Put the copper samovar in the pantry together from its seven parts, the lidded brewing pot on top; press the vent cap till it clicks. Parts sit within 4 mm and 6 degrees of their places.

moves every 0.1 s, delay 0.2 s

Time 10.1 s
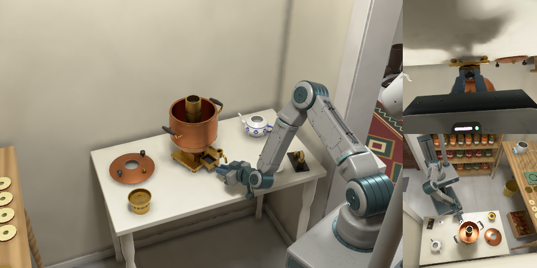C539 R513826610438540568426501433018e585724585

hold
hold
hold
R499499501
R498500503501501500500
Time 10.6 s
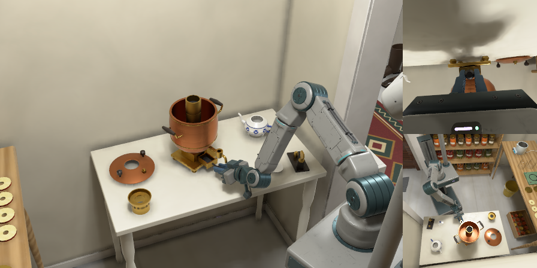C539 R512826611438540568426501433018e585724585

R497500503
R497500503
hold
R498500500
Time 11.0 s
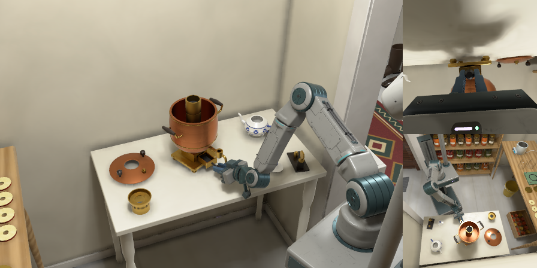C539 R511826613439539569425501433018e584725585

R497500498
R497499498
R498499501500499500500
R497499503500498500500
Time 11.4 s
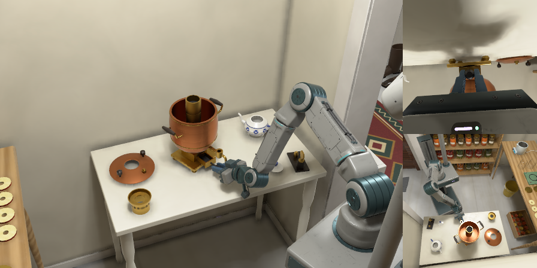C539 R510826612439539569425501434018e583725585

R498500504500497500500
R499500504500496500500
R500500504500495500500
R500500505500496500500
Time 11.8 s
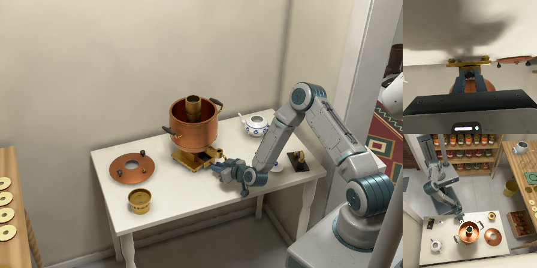C539 R509826614438540568427501432018e585725585

R499500505500496500500
R500500505500497500500
R500498504504498504500
R499497502508498508500
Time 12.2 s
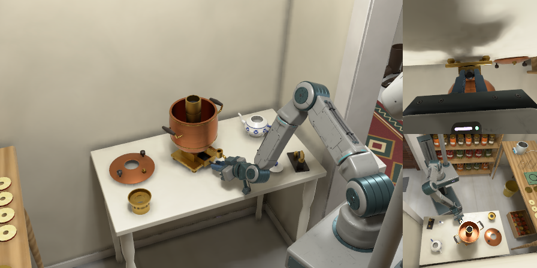C539 R509826616433540563432501427018e587724586

R499497501509499510500
R498497501510499510500e499524505
R498497501510499510500
R498497501510499510500
